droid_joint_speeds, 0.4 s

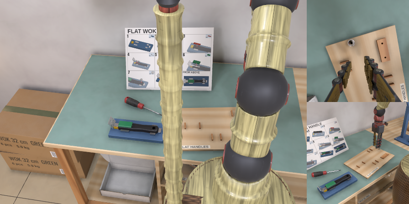R joints 7 6 38 106 2 29 -91, 478 -49 91, 0 1 -100, -99 13 1, 34. Torso joints 145. Camera -504 127 1080, 70 15 -70, 15 -99 -6

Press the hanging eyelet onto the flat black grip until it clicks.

[0.24, 0.19, 0.04, -0.16, 0.00, -0.07, -0.23, 0.74, 0.000]
